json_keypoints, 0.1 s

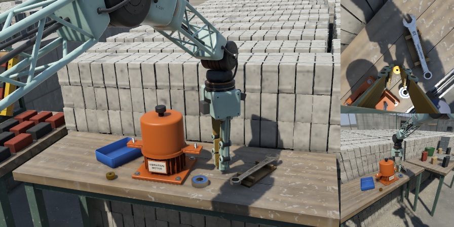R 1044 -244 839, -1 0 -100, -81 -59 1, 26. Camera -12 -505 1402, 87 35 -34, 35 -93 -7
{"arm": {"points": [1045.0, -243.7, 958.7, 1062.2, -230.0, 838.5, 1024.8, -257.2, 838.9]}}

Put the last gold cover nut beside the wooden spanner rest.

{"arm": {"points": [1043.6, -242.9, 945.5, 1069.2, -224.9, 825.4, 1017.5, -261.8, 825.7]}}
